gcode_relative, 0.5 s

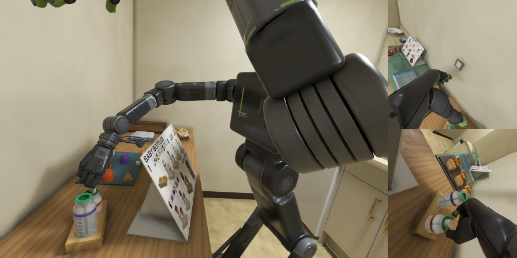R 597 -54 934, 36 -5 -93, 14 99 0, 12, tips 15 28 125, 16 65 126, 6 43 69, -10 40 61, -21 39 56. L 546 190 1405, 54 -61 -58, -69 -71 12, 96, tips 15 12 123, 21 -106 124, 4 -106 125, -13 -107 122, -28 -104 102. Base. Camera 474 530 1300, -33 -91 -26, -94 32 9

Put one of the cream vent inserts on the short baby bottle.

T1 G91 G1 X-28.5 Y-63.7 Z18.1 A0.0 B0.0 C3.9 S20.3
T1 M100 (thumb) 0.1 -6.2 0.3
T1 M100 (index) 0.1 5.5 0.1
T1 M100 (middle) 0.1 0.0 1.5
T1 M100 (ring) -0.3 0.1 1.5
T1 M100 (little) -0.7 0.3 1.9
T2 G91 G1 X-0.3 Y0.2 Z0.1
